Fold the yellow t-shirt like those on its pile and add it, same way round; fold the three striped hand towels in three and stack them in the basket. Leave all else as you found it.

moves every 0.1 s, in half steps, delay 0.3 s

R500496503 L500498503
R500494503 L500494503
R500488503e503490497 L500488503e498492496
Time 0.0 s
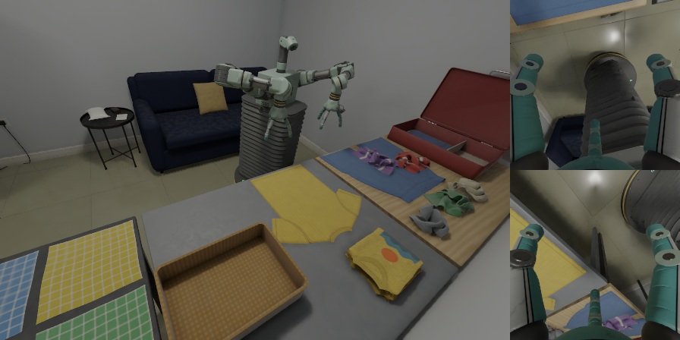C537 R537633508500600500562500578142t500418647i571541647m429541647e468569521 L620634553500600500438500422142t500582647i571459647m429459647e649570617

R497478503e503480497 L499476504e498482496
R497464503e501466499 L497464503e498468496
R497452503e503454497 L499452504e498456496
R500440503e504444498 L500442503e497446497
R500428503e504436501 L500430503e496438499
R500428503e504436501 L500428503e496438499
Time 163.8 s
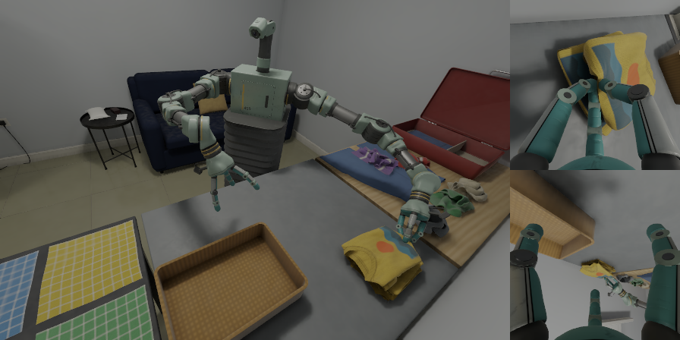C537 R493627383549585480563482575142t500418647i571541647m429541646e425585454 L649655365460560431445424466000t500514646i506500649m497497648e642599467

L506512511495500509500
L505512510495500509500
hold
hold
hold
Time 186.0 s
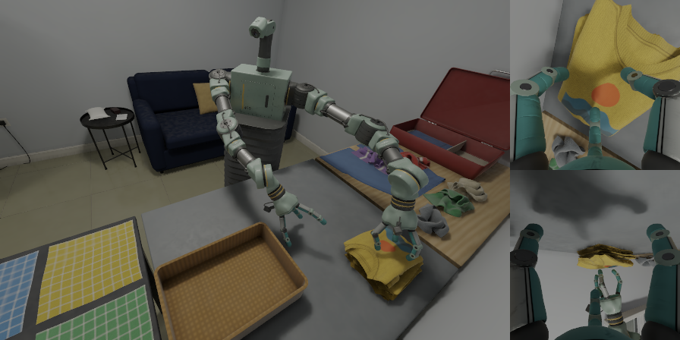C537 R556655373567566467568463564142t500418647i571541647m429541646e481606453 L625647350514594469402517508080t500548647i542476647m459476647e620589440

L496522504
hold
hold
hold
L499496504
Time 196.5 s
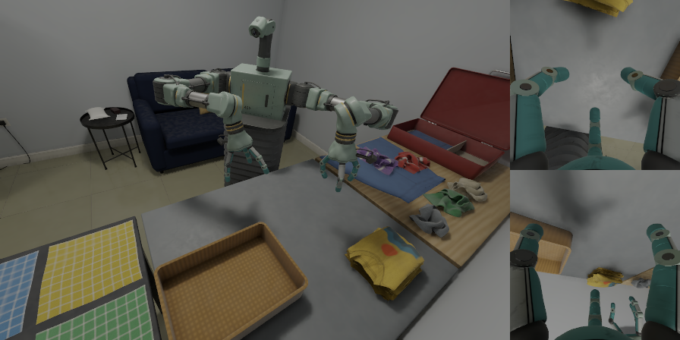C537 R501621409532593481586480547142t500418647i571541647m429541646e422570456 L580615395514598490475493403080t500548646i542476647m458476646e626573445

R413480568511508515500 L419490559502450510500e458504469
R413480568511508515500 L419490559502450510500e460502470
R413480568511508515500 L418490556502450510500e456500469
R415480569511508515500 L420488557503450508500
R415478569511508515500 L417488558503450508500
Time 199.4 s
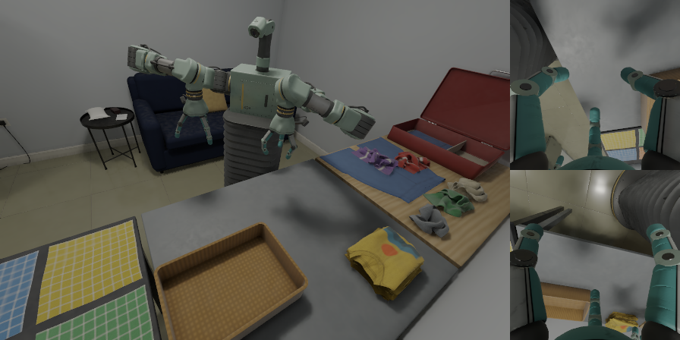C537 R449611450500600500596500527142t500418647i571541647m429541646e389552488 L531611428500600501572500430080t500548646i542476647m458476646e597576427

B488503534
B484504546
B481505557
B478505566
B475505573
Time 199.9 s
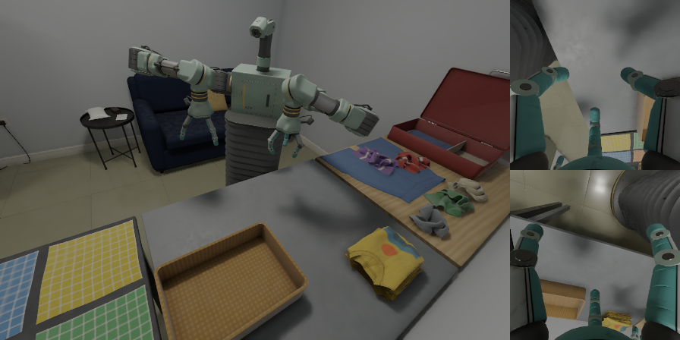C537 R456611448501600500594499534142t500418647i571541647m429541646e393552484 L540611432500600501576500435080t500548646i542476647m458476646e604576434

B473506579
B472506584
B471506586
R500498503 B471506586
B471506585
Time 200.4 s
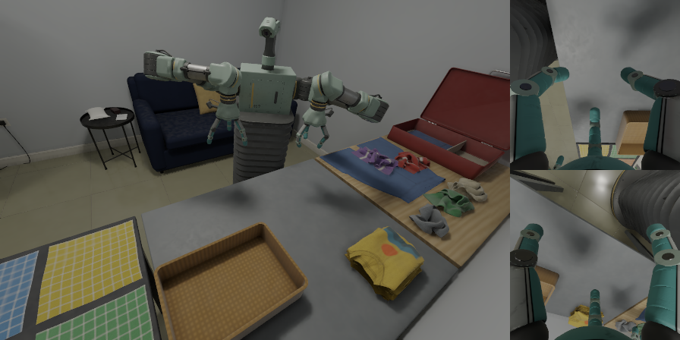C537 R483611448500600500583500555142t500418647i571541647m429541646e412552468 L569611453500600501590500456080t500548646i542476647m458476646e629576467

B472506582
B474505577
B477505570
B479505562
L497498500 B483505552
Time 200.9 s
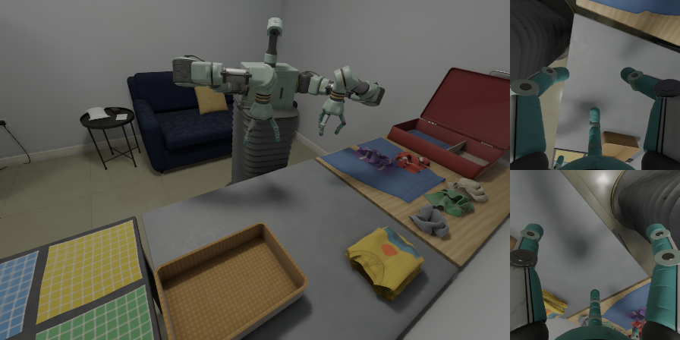C537 R515611456500600500564500577142t500418647i571541647m429541646e442552455 L596611485499600500599501483080t500548646i542476647m458476646e649576517

B486503541
B490502529
B494501517
B499502506
B502507500
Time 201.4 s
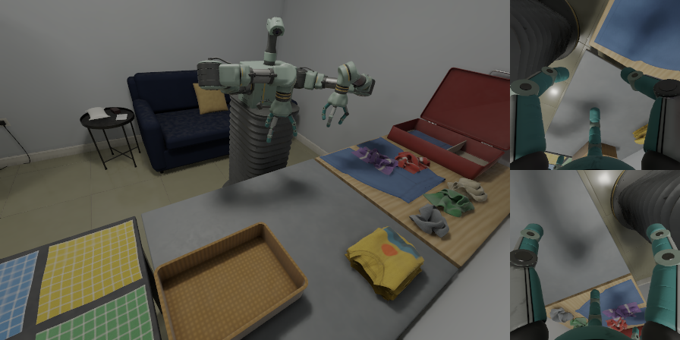C537 R534611466500600500548500588142t500418647i571541647m429541646e464552451 L608611510499600500600501502080t500548646i542476647m458476646e655576553

B503515499
B505525499
B507533500
B508542499
B509549500
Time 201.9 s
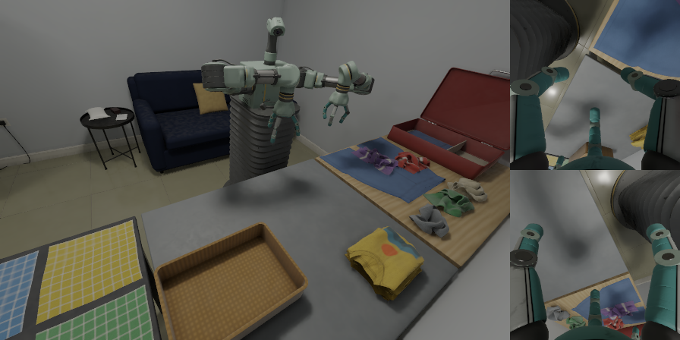C537 R538611467501600500547499588142t500418647i571541647m429541646e469552451 L611611512500600501600500504080t500548646i542476647m458476646e657576559

B511556499
B513561499
B514565499
B514569499
B515572499
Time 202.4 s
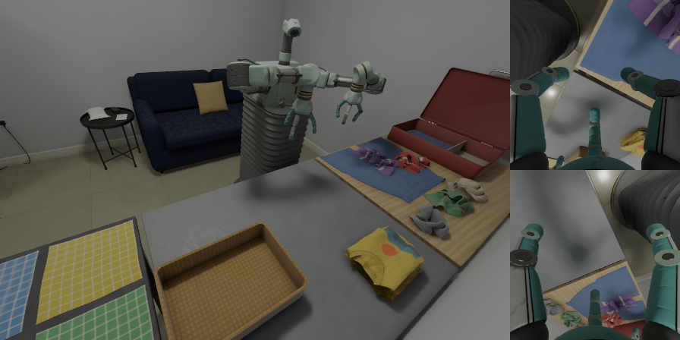C537 R560611477501600500547500588142t500418647i571541647m429541646e489552459 L633611522500600500600500503080t500548646i542476647m458476646e677576567

B515575499
B515575499
B515575499
B515572499
B514570499
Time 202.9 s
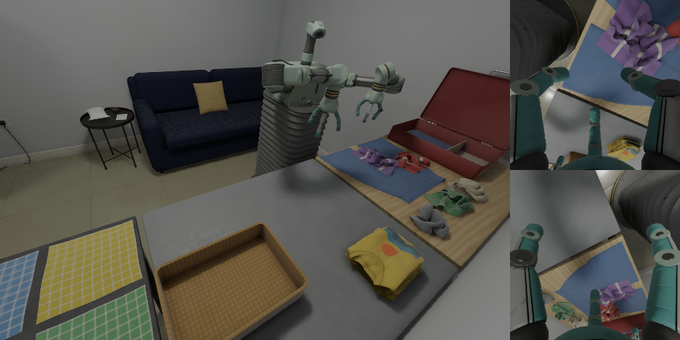C537 R594611489501600500547500588142t500418647i571541647m429541646e521552471 L667611533500600501600500503080t500548646i542476647m458476646e710576578

B513565499
B512561499
B511554500
B510548500
B508540500
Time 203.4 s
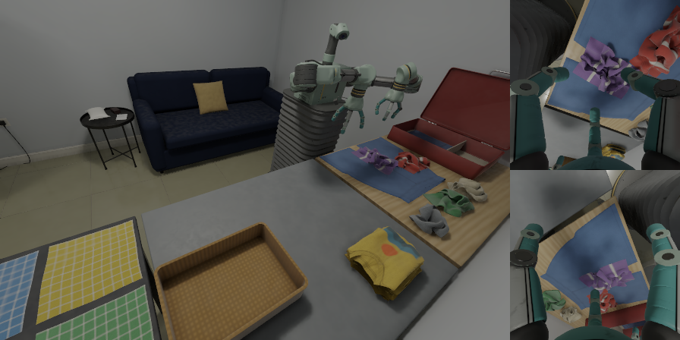C537 R627611501500600500548500588142t500418647i571541647m429541646e555552484 L700611546499600500600501503080t500548646i542476647m458476646e744576590

R493498499500500500500 B506533499
R494498500 B505524499
B503515499
hold
hold
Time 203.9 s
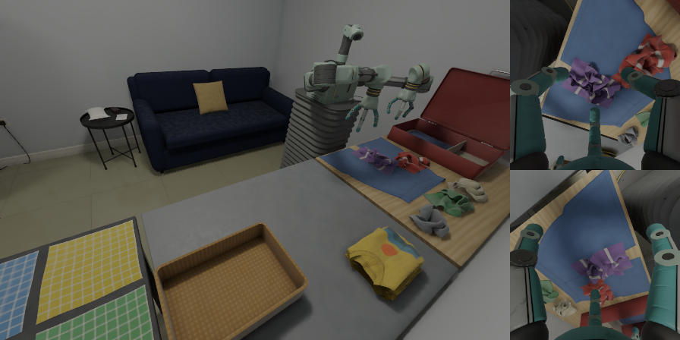C537 R647611509500600500548500588142t500418647i571541647m429541646e576552492 L720611553499600500600501503080t500548646i542476647m458476646e765576598

hold
hold
hold
hold
hold
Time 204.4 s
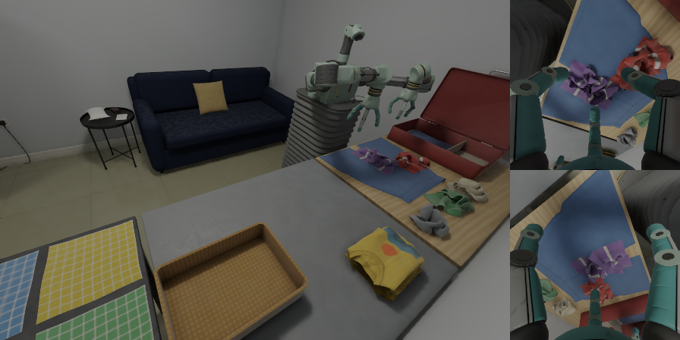C537 R648611509500600500548500588142t500418647i571541647m429541646e580552494 L721611553500600500600500502080t500548646i542476647m458476646e769576599

hold
hold
R499500501t500501500i499500500m501499500 L497498500t500499500i499500500m501501500
R507506501500504500500t500510500i492495500m508495500 L496508499500496500500t500495500i496503500m504503500
R517516499500506500500t500512500i490494500m511494500 L493516496500492500500
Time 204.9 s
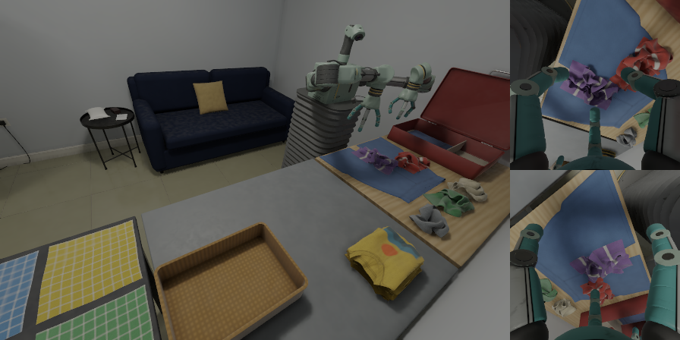C537 R649611509500600500548500588142t500418647i571541647m429541646e580552494 L722611553499600500600501502080t500548646i542476647m458476646e769576599

R524524500500510500500t500511500i491494500m510494500 L490526494500488500500t500495500i496503500m504502500
R528528498500510500500t500508499i491495499m510495499 L490528491500488500500t500495500i496502500m504502500
R528530498500512500500t500506500i491495500m510494500 L488530489500488500500i495503500m505503500
R528528498500512500500t500505500i491495500m510494500 L488530489500488500500t500486497i482510495m518510496
R527530500500512500500t500506500i490494500m511494500 L487530491499486499500t500496499i494503499m505503499
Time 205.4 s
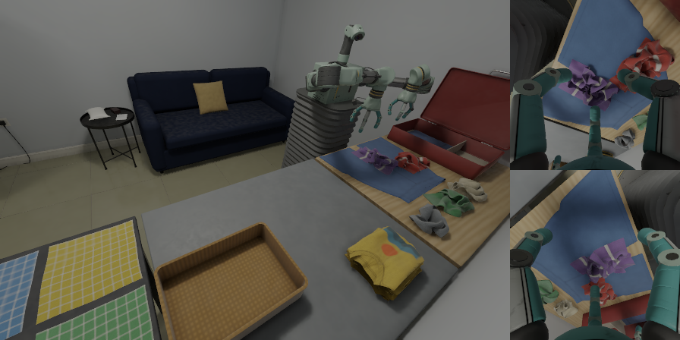C537 R651613509500600500551500586123t500430647i561535647m440534647e582553493 L721614553499600501600500506071t500543646i538479647m462478646e769577598

R527528500500512500500t500507500i490495500m511494500 L488528489499486499500t500502501i502498501m498499501
R527530500499512499500t500508500i490495500m510494500 L487528491499486499500t500507502
R528530498499512499500t500508500i490494500m510494500 L488528489500488500500
R528528498499512499500t500508500i490494500m510494500 L490530491500488500500e494520489
R528528498500512500500t500508500i490494500m510494500 L490530491500488500500i501500500e494516489
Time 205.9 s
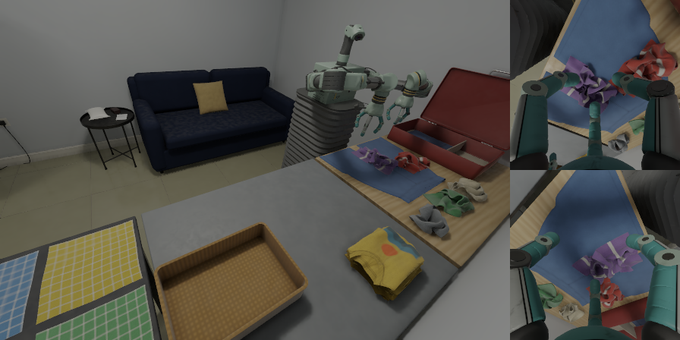C537 R657619508500600500557500582094t500440647i547527647m456526646e588557491 L719620550500600500599500515056t500537646i530482646m469482646e768582596

R530528500500512500500t500509500i489494500m510494500 L490530491500486500500e494514492
R530530500500512500500t500511500i490494500m504497500 L487530491500486500500
R530528500500512500500t500512500i495497500m504497500 L487528491500486500500
R528530498500510500500t500512500i496498500m503498500 L487530491499488499500
R527530500500510500500t500503499i495497499m505498499 L488532492500488500500
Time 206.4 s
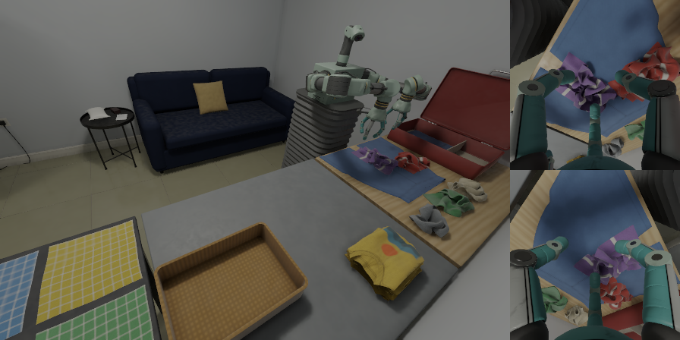C537 R662625508500600500564500577064t500452647i532519647m470518647e594561490 L717626548500600501597500523063t500540647i534480647m466480647e766586594

R528528498500512500500t500512496i483490493m517490494 L488530489499488499500
R527528500499512499500t500503499i498499499m501500499 L488530489500486500500
R528528498499512499500t500513497i488493495m512493495 L488528489500486500500
R527528500499512499500t500500502i509505503m492505503 L488528489500486500500
R528530498500512500500 L487528491500486500500
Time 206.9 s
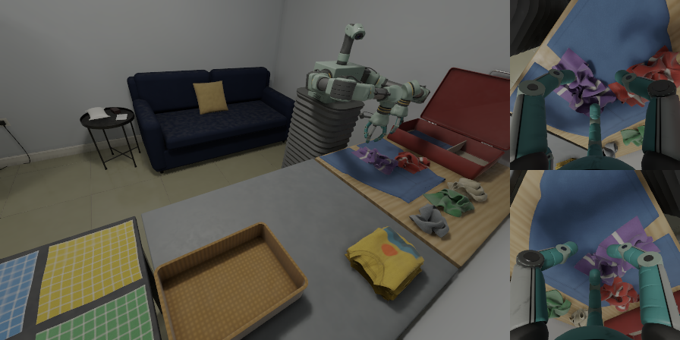C537 R668631507499600500569500572037t500467645i520512644m480512644e600564490 L715632546500600501595500531063t500540647i534480647m466480647e765590592

R528530498500512500500 L487530491499488499500
R528530498500512500500 L488530489499488499500e494522492
R528528498500512500500 L490530491500488500500e494516492
R528528498500512500500 L490530491500486500500e495514493
R528528498500510500500 L488528489500486500500e492514491
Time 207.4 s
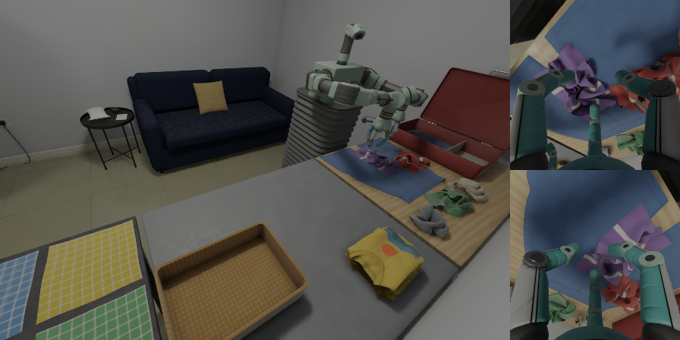C537 R673637506500600500575500567044t500470647i526515646m474515646e605569490 L713638544500600500592500540063t500540647i534480647m466480647e763595590

R527528500500512500500 L487528491500486500500
R527528500499510499500 L487530491500488500500
R527528497499512499500 L487530491500488500500
R528530498499512499500 L488530489499488499500
R525528498500512500500 L490528491499488499500
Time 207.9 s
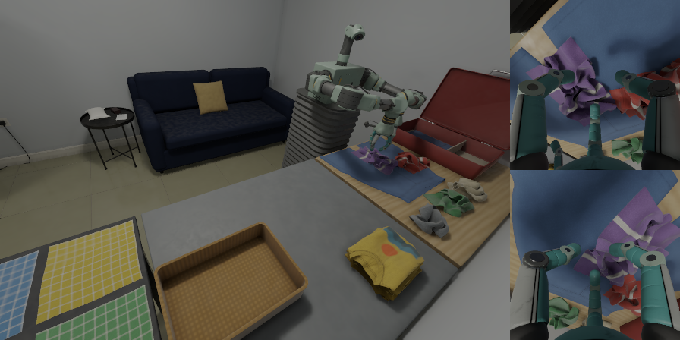C537 R679643506499600500579500561046t500469647i527516646m473515646e611574490 L711644542500600501588500548063t500540647i534480647m466480647e761598588

R520520499 L493520493499490499500
hold
hold
hold
hold
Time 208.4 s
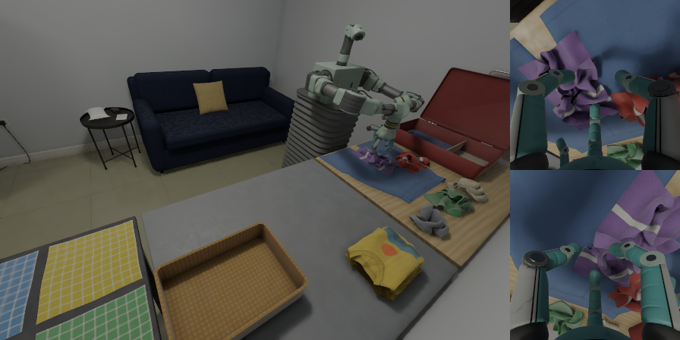C537 R684649505499600500584501555046t500469647i527516646m473515646e616578491 L709649539501600500584499554063t500540647i534480647m466480647e759603586

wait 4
R500496503
hold
hold
hold
R499498501
hold
R499506501 L497506500
R500522503 L496522499
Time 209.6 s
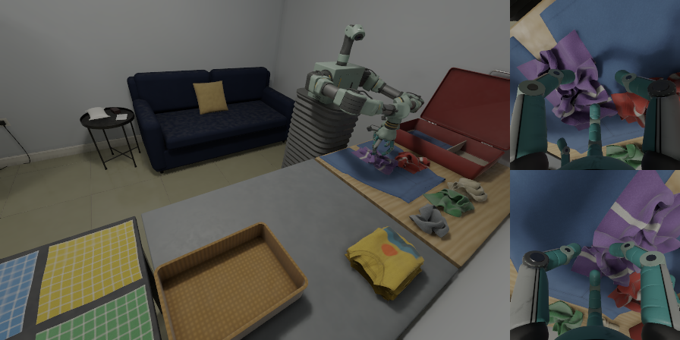C537 R685649505500600500584500555046t500469647i527516646m473515646e617578491 L709650539501600500584499555063t500540647i534480647m466480647e759603586

R502538504 L494538500
R502548504 L493546499499500501500
R502552507501500499500 L494550498
R502552507 L494552498e495526506
R502554507 L496552499e496520504
R502554507 L494552500
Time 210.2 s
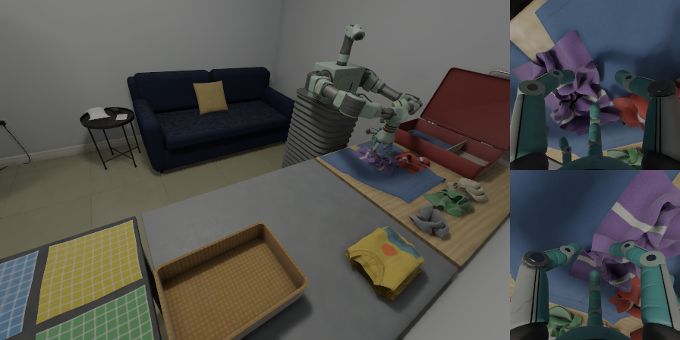C537 R685654505499600500584501555046t500469647i527516646m473515646e618581491 L708655539500600500584500555063t500540647i534480647m466480647e758606587

R502544504 L494542500
R502528504 L496528502
L497512500
hold
R499498501499500499500
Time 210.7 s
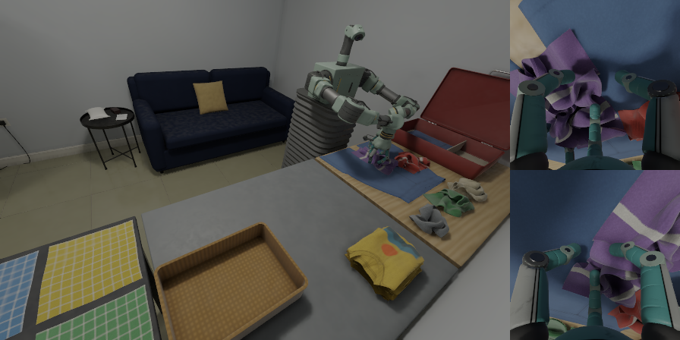C537 R686664506500600501584500555046t500469647i527516646m473515646e619589492 L708665539500600500584500555063t500540647i534480647m466480647e758611588

hold
hold
hold
Rt500504500i497498500m503498500 Lt500495500i496502500m504502500
Rt500505500i496498500m504498500 Li495503500m505503500
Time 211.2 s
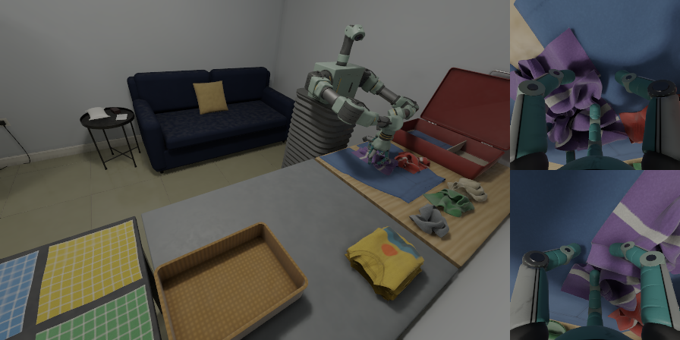C537 R686666506500600500584500555046t500469647i527516646m473515646e619590492 L708666538500600500584500555063t500540647i534480647m466480647e757612588

Rt500505500m504498500 Lt500495500
Rt500505500i496498500m504498500 Lt500495500i495503500m505503500
Rt500505500i496498500m504498500 Lt500495500i495503500m505503500
Rt500505500m504497500 Lt500495500i495503500m505503500
Rt500505500i496498500m504497500 Lt500495500i495503500m505503500
Rt500505500i496498500m504497500 Lt500495500i495503500m505503500
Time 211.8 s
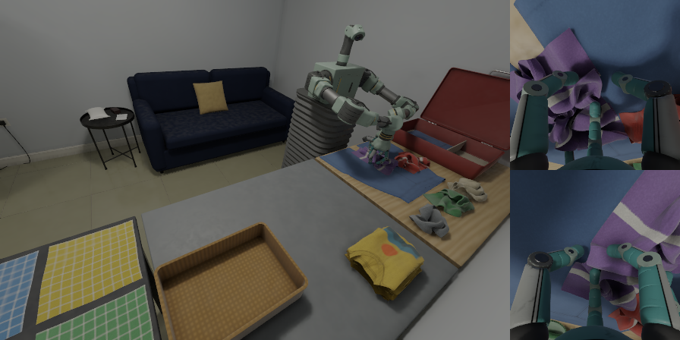C537 R686666506501600500584500555036t500475647i523514646m477513647e619590492 L708666538500600500584500555052t500534647i530483647m471483647e757612588

Rt500505500i496498500m504498500 Lt500495500i495503500m505503500
Rt500505500i496498500m504498500 Lt500495500i495503500m505503500
Rt500505500i496497500m505498500 Lt500495500i495503500m505503500
Rt500505500i496497500m505498500 Lt500495500i495503500m505503500
Rt500505500i496497500m505497500 Lt500495500i495503500m505503500
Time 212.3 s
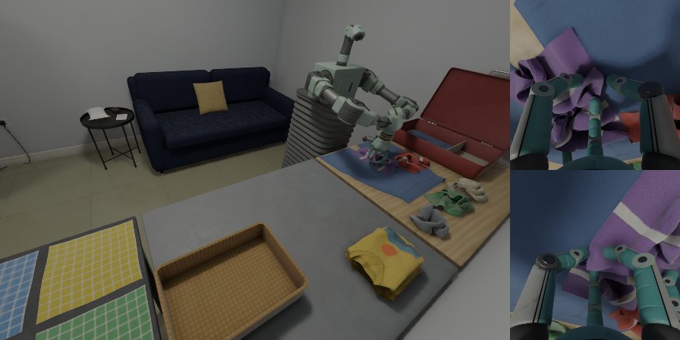C537 R686666506500600500584500555023t500483647i518511646m483510647e619590492 L708666538500600500584500555036t500526647i522487647m478487647e757612588

Rt500505500i496498500m505497500 Lt500495500i495503500m505503500
Rt500505500i496498500m505497500 Lt500495500i495503500m506503500
Rt500506500i495498500m505497500 Lt500495500i494503499m506503499
Rt500506499i495497500m506496499 Lt500495500i494503499m506503499
Rt500507499i495497500m507496499 Lt500495500i495503500m506503500
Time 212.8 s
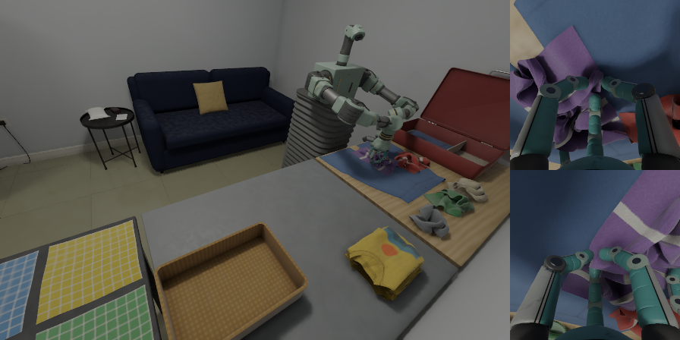C537 R686666506500600500584500555010t500490647i513507647m489507647e619590492 L708666538500600500584500555021t500519647i516491647m484491647e757612588

Rt500504498i494496499m504497498 Lt500495500i496503500m505503500
Ri493496499 Lt500494500i495503500m505503500
Ri494496498 Lt500494499i494504499m507504499
Rt500516492i483490489m519489489 Lt500492499i493505499
Rt500527483i471483475m532482475 Lt500497498i497503498
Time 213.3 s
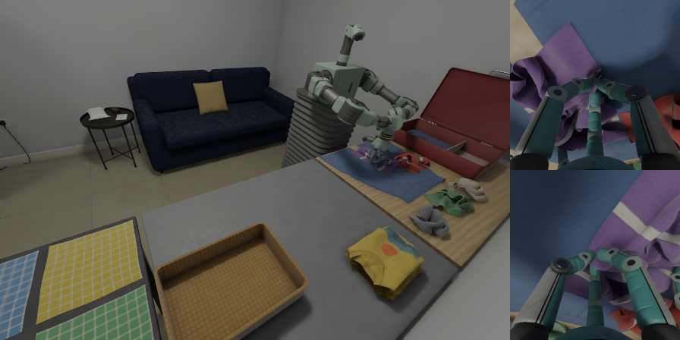C537 R686666506501600500584500555004t500492649i510506648m491506649e619590492 L708666538500600500584500555007t500512647i510494648m491494648e757612588

Rt500535475i463478462m539477462 Lt500485492i482512488m520511487
Ri463478463 Lt500473483i468519474m533519473
Lt500466476i460524461m541523459
Rm538477463
hold
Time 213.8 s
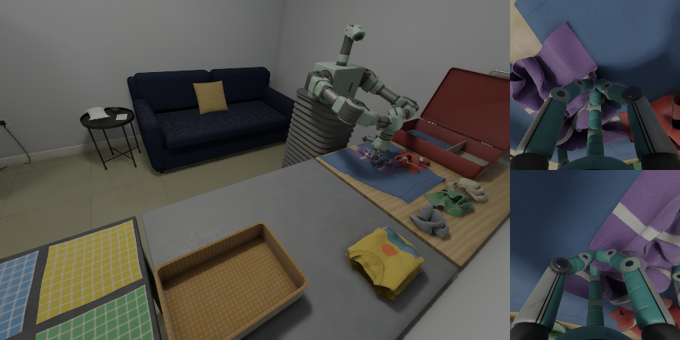C537 R686666506501600500584500555002t500493648i508506648m492506648e619590492 L708666538500600500584500555005t500510648i509494649m491496650e757612588

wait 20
R496480502 L500480503501500501500
R496464502 L500464503
R496446502 L503446503
R494442500 L502442504m540522460
R490442499 L506440505
R486442495 L509442508
R481444494 L510442509
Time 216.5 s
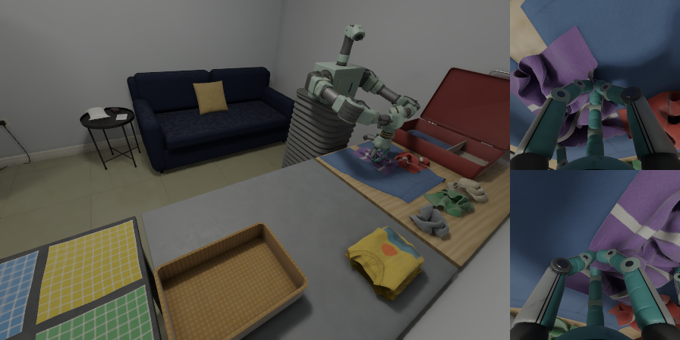C537 R686662506501600500584499555002t500493648i508506648m492506648e618588492 L708663539499600500584500555002t500508647i508494648m492496649e758610588

R480444493 L512444511
R478446494500500503500 L513444512
R480446493 L513444512
R478448494 L513444512
R480450493 L512446511
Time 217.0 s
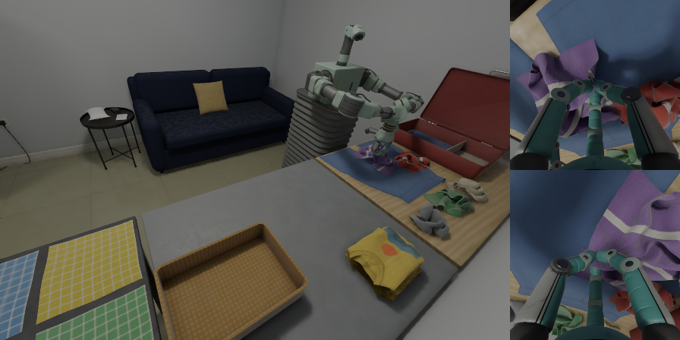C537 R683651505501600500584499555002t500493648i508506648m492506648e615581491 L710652540499600500584501555002t500508647i508494648m492496649e760603587

R483462495500500500500 L509460508
hold
hold
hold
hold
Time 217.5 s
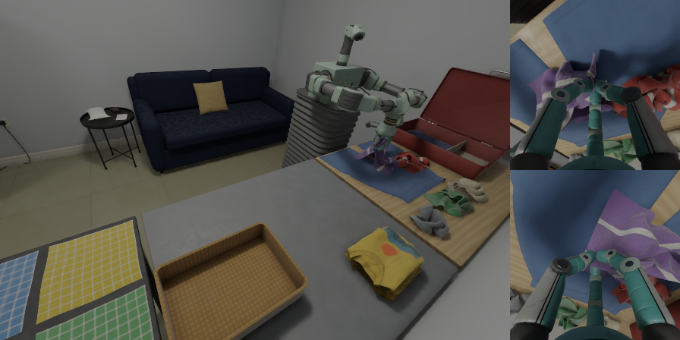C537 R680642504500600500584500555002t500493648i508506648m492506648e612574490 L712642541499600500584501555002t500508647i508494648m492496649e763596589

hold
hold
hold
hold
hold
